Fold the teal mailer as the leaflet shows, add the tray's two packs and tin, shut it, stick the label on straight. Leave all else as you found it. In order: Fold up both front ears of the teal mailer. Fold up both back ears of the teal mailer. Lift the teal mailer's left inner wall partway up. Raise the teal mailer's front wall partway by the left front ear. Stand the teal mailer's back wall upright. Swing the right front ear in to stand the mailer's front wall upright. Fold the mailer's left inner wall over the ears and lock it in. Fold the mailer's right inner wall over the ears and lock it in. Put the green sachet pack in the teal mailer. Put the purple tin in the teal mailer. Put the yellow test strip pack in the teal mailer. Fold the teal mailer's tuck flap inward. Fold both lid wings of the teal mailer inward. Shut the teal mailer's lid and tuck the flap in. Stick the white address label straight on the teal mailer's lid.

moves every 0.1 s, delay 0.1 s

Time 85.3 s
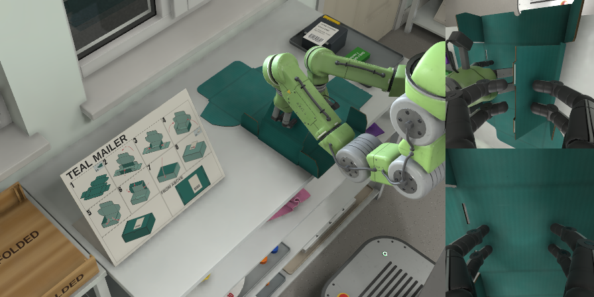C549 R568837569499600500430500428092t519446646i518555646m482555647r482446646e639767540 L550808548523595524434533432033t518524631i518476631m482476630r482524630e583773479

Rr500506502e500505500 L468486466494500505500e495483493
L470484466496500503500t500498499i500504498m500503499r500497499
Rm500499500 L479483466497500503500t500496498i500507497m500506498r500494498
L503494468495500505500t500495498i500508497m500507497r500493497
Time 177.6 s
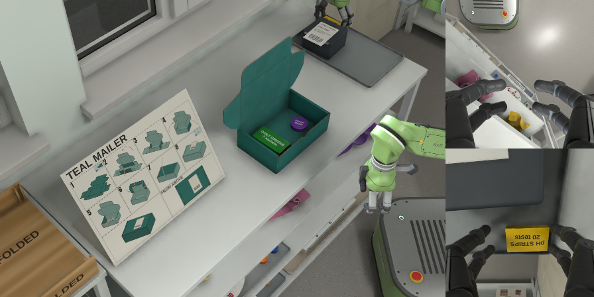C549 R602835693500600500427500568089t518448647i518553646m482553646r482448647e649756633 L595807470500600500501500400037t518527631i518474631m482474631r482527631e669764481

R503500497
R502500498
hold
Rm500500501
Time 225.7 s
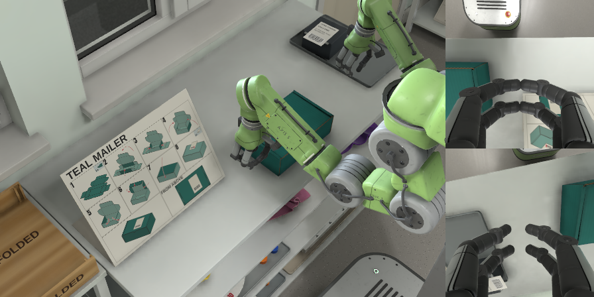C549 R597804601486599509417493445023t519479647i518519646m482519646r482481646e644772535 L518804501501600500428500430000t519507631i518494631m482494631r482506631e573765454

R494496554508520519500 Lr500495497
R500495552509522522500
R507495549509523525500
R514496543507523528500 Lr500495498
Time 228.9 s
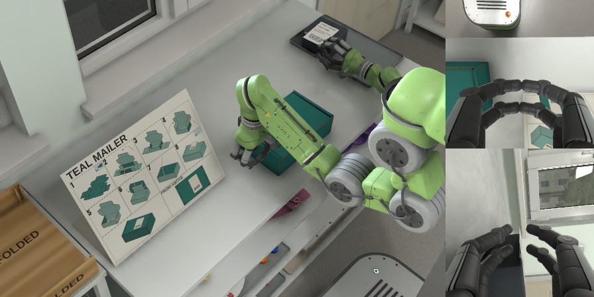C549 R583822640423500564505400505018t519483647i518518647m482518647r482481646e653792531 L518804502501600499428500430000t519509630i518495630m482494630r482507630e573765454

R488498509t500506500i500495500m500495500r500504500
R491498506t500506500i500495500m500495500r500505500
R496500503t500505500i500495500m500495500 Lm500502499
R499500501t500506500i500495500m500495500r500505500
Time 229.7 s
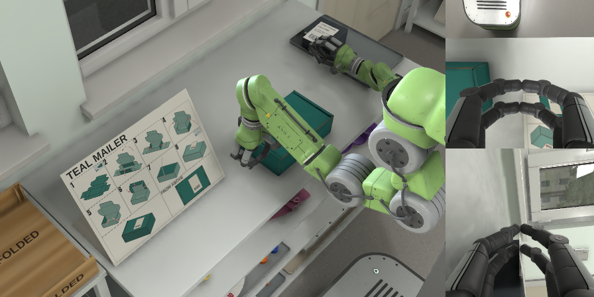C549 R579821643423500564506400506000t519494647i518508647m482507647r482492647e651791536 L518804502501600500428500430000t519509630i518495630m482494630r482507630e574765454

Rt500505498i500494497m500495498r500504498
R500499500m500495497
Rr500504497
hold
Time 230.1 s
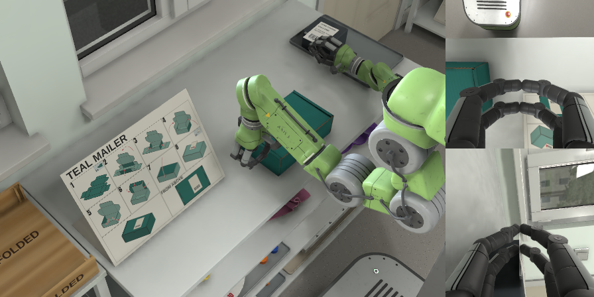C549 R578821643423500564506400506000t519495647i518507647m482506647r482492646e651791536 L518804502501600500428500430000t519509630i518495630m482494630r482507630e573765454

hold
hold
R501494499497500503500
R501488499494500505500t500504498m500495498
R501481498494500505500 Lt500498499
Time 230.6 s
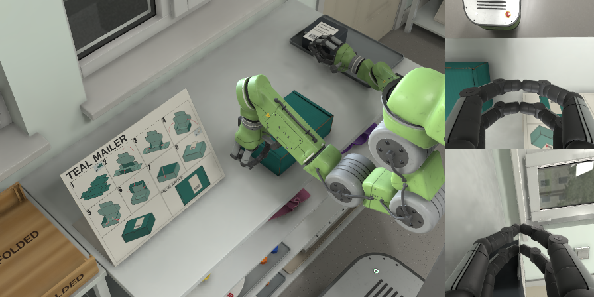C549 R579819643423500564509401511000t519495647i518507647m482506646r482492646e651791535 L518804502501600500428500430000t519509630i518495630m482494630r482507630e573765454

R500475497496500503500
R502470495499500501500i500495497
R503468491502499499500t500503498
R495474475503493498500i500495498
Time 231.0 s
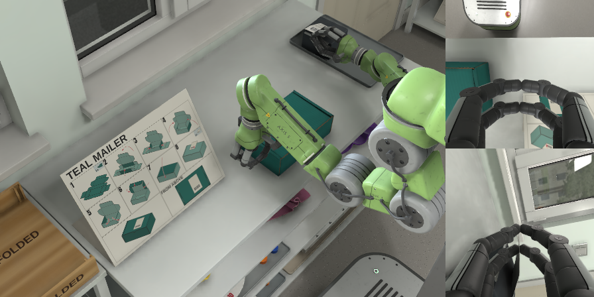C549 R579807641423500564511402514000t519495647i518508646m482505646r482492646e653791530 L518804501501600500428500430000t519508630i518495630m482494630r482507630e574765454

R485482458503487498500i500495498
R479489448502484499500
R477493444500482499500
R478494441500481500500
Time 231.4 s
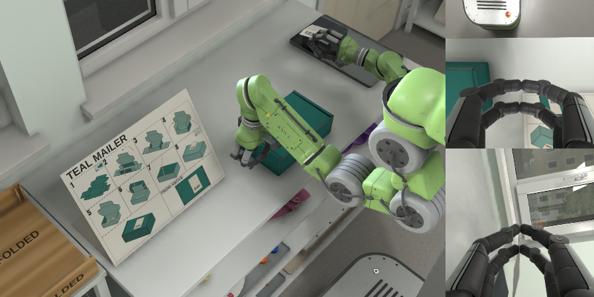C549 R571802620411502546505401514000t519495646i518508646m482505646r482492646e656792521 L518804501501600500428500430000t519508630i518495630m482494630r482507630e573765454

R480495439500480500500i500496498
R484495440500480500500
R487496439499480500500 Lt500499499
R490495438499480501500t500502498
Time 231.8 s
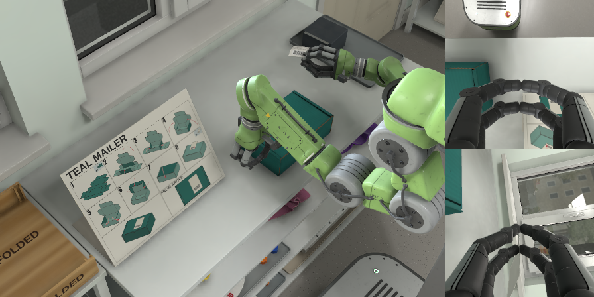C549 R563800594402503520500401516000t519495646i518508646m482505646r482492646e659793512 L518804501501600500428500430000t519508630i518495630m482494630r482507630e573765454

R493495437500479501500
R497495437500479501500
R500495438499479501500 Lr500499499
R503495440499479502500t500503499
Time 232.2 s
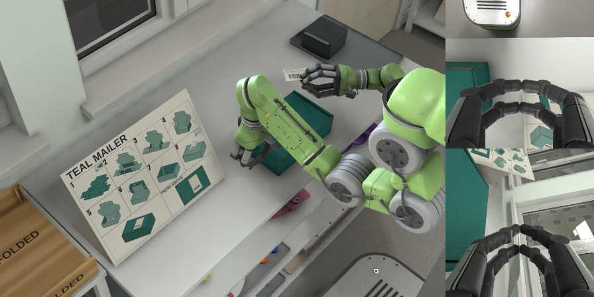C549 R561798566400502491496401516000t519495646i518507646m482505646r482492646e662792505 L518804501501600500428500430000t519509630i518495630m482494630r482507630e573765454

R506495440500480502500
R508495441500480502500
R509496446499481501500
R506497466499487501500 Lr500498499
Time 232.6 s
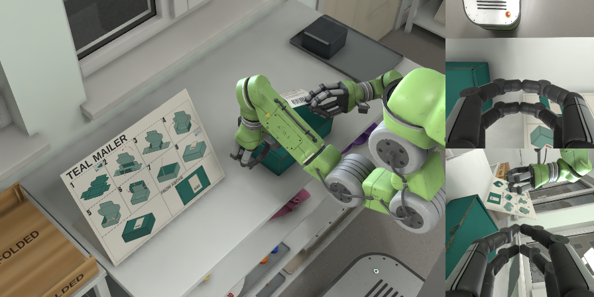C549 R564796541407501464493402516000t519495646i518507646m482505646r482492646e666792500 L518804501501600500428500430000t519509630i518495630m482494630r482507630e573765454

hold
R501500498m500496498
hold
hold
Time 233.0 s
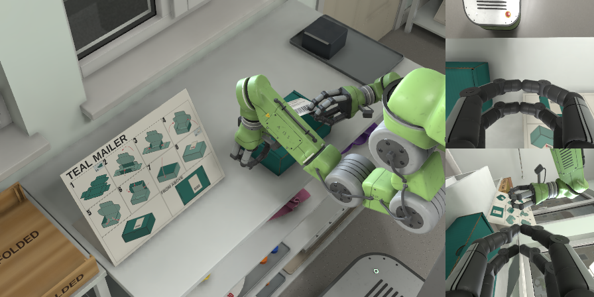C549 R565796538408500460493402516000t519495646i518507646m482505646r482492646e666792500 L518804502501600500428500430000t519509630i518495630m482494630r482507630e573765454

hold
hold
Rt500502499
hold
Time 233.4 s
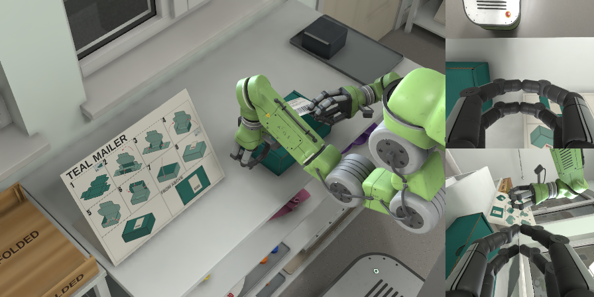C549 R565796538409500460493402516000t519495646i518507646m482505646r482492646e666792500 L518804501501600500428500430000t519509630i518495630m482494630r482507630e573765454

R500500501500499500500 L501499501
R496506510499490500500 L505491515504500497500
R491514522498479499500 L510481531509499493500
R489516535498476499500 L511476540512499491500r500497499
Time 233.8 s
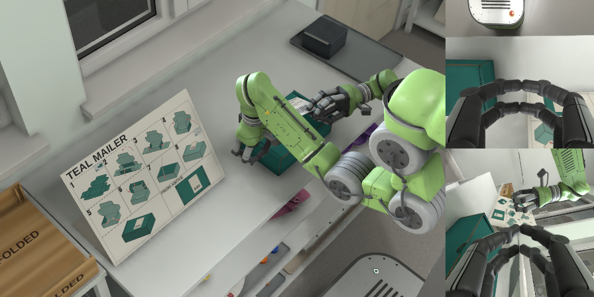C549 R563799542416499446490402516000t519494646i518507646m482505646r482492646e658792512 L521800508506600506429508430000t519509630i518495630m482494630r482507630e571762456

R491514540499478498500 L512476542512499491500
R496508526500486498500 L513476540512499491500t500498500
R500501508501494499500 L513475538512499491500t500498500
L514474537513499491500t500498499
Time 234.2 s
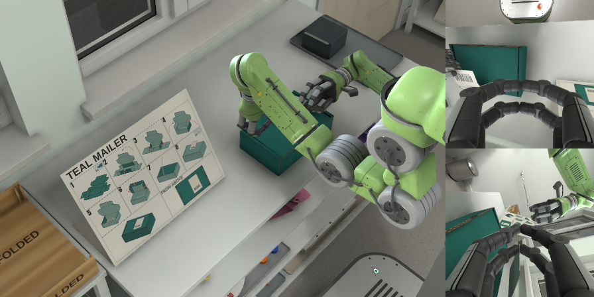C549 R561803553430499429485402515000t519494646i518507646m482505646r482492646e645788533 L526790527519596523432529432000t519508631i518495630m482494630r482506630e567755461

L514474538513499491500
L512476539513499491500
R500500501 L510478539512499491500i500503498
L507486526508500494500
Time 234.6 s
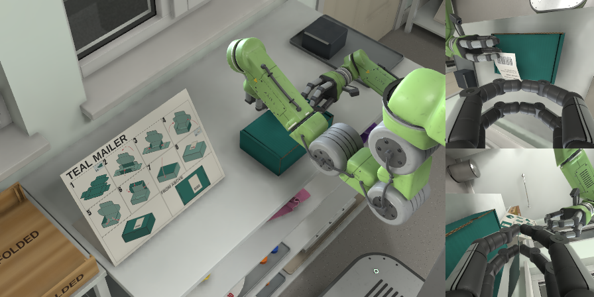C549 R561803553430500429485402515000t519494646i518507646m482505646r482492646e645788533 L532779545531586540439550439000t519508630i518495630m482494630r482506630e563751468

Lr500498499
L501498499
hold
L501499498t500499499
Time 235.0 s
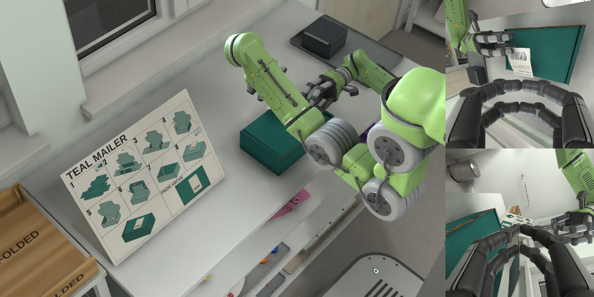C549 R561803553430500429485402515000t519494646i518507646m482505646r482492646e645788533 L532778547533585542440553440000t519508630i518495630m482494630r482506630e562751468

Li500502499
hold
R499500501
hold
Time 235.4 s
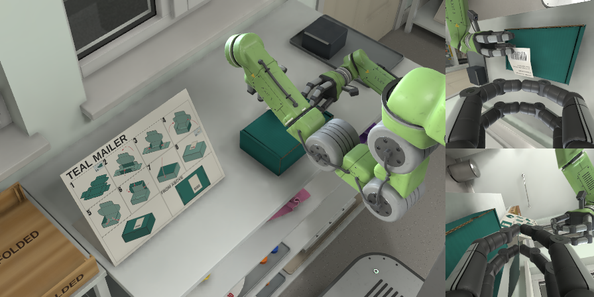C549 R561803553430500429485402515000t519494646i518507646m482505646r482492646e645788533 L532778547533585542440553440000t519508630i518495630m482494630r482506630e562751468

hold
hold
hold
R501500499e499492501 L501501501499500501500
R501501498497501497500 L504512510494500505500
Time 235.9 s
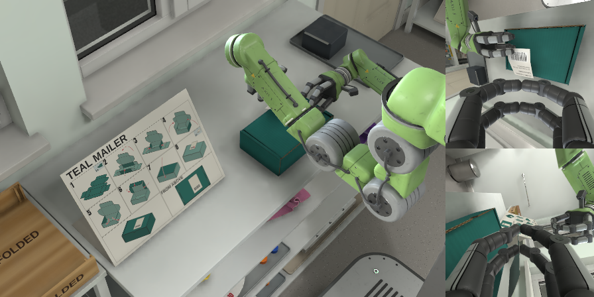C549 R561803553430500429485402515000t519494646i518507646m482505646r482492646e645787534 L532778547532585542440553440000t519508630i518495630m482494630r482506630e562750468

R502503498494501494500 L508523519488500509500
R503505498493501492500 L510529524485501511500
R502503499493501492500 L509529525485501512500
R502503498493500493500 L509529524486500513500
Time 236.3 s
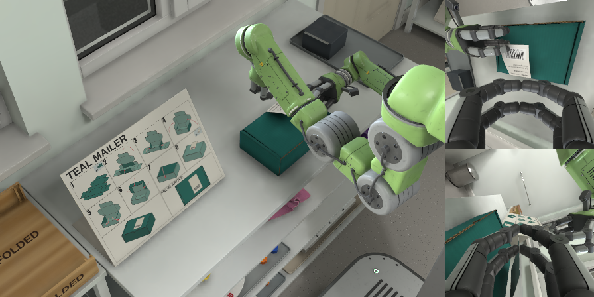C549 R561805552429500430477406523000t519494646i518507646m482505646r482492646e646787533 L535788555521594525433533433000t519508630i518495630m482494630r482506630e564751480

R502504497493500493500 L509529523486500513500
R502504497493501493500 L509530521487501512500
R502503497494501493500 L508532518489501510500
R501502497496500496500 L505535511493500506500
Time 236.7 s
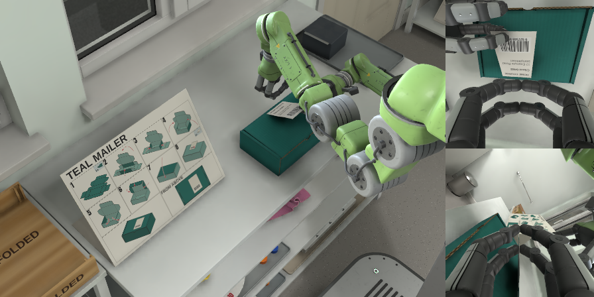C549 R562807552428500430467412533000t519494646i518507646m482505646r482492646e646787532 L538802565505600505429506430000t519508630i518495630m482494630r482506630e567750493

L502533505497500503500
R500499499500500500500 L501521500
L500507498501500501500
hold
